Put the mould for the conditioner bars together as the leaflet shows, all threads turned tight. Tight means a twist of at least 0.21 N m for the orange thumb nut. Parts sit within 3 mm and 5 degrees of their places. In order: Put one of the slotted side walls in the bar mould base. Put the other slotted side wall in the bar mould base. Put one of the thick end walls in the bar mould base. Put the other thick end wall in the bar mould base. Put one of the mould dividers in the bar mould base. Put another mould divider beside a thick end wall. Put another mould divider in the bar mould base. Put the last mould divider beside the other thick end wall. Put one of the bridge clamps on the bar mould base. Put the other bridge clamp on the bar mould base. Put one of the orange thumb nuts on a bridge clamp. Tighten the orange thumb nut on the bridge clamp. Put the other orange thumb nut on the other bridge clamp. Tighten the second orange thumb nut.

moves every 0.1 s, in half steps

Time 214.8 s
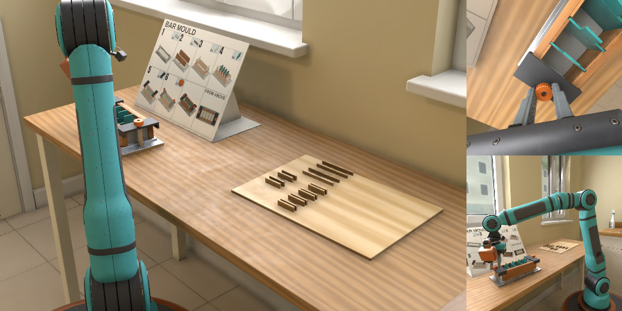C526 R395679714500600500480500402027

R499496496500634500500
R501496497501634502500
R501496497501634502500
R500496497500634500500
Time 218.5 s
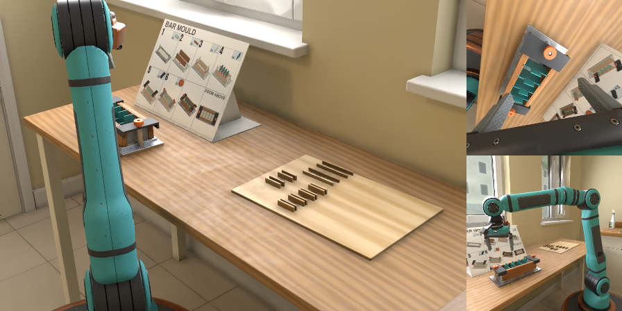C526 R401656706528596495517500598110

R520464477498456472500
R517464477500454472500
R519464479500454472500
R516462480502454474500
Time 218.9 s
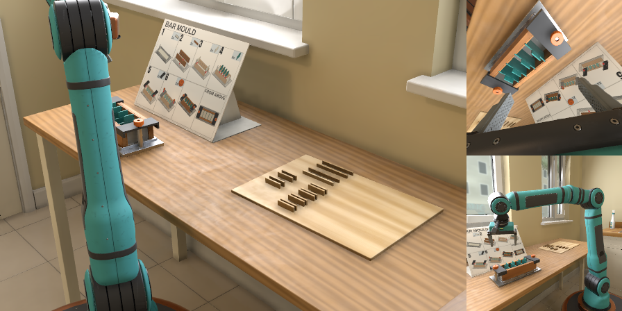C526 R405650702544590505489500599110

R517462481504456474500
R515462482508456475500
R514464483510456473500
R513462483511456474500
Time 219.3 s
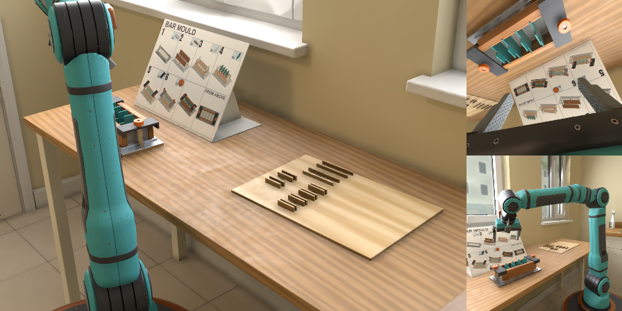C526 R408644700554582521463500593110

R512462483511456474500
R512462483512456477500
R510466485513458480500
R508472486512466484500
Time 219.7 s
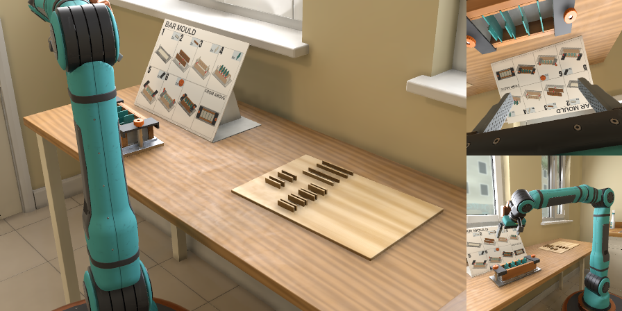C526 R410638697556572541440501580110

R505478489510476490500
R502486494506486495500
hold
hold
